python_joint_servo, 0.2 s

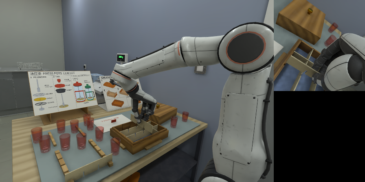R joints -7 -3 112 -69 96 80, 496 -96 958, 0 -4 -100, -4 -100 4, 0, tips 22 57 176, 34 76 177, 9 76 177, -14 60 80, -31 60 72. Torso joints 370. Base. Camera 4 405 1278, 71 -66 -23, -67 -74 6
arm.servo_j([-0.115, -0.047, 1.963, -1.197, 1.674, 1.402])
arm.gripper.move(0.000)
arm.move_thumb(0.022, 0.057, 0.176)
arm.move_index(0.034, 0.076, 0.177)
arm.move_middle(0.009, 0.076, 0.177)
arm.move_ring(-0.014, 0.060, 0.080)
arm.move_little(-0.031, 0.060, 0.072)
torso.move(0.370)
base.move(0.000, 0.000, 0.000)

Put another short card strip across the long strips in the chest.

arm.servo_j([-0.116, -0.044, 1.972, -1.193, 1.656, 1.411])
arm.move_thumb(0.023, 0.074, 0.170)
arm.move_index(0.032, 0.068, 0.174)
arm.move_middle(0.008, 0.069, 0.173)
arm.move_ring(-0.014, 0.061, 0.080)
